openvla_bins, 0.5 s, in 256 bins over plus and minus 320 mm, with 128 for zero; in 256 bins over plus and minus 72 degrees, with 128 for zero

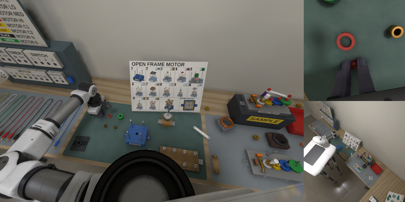R -297 82 766, 0 61 79, -15 79 -60, 12. Base. Head -9 52. Camera 669, 0 -61 -79

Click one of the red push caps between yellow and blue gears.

154 117 101 127 128 128 0 128 128 128 128 128
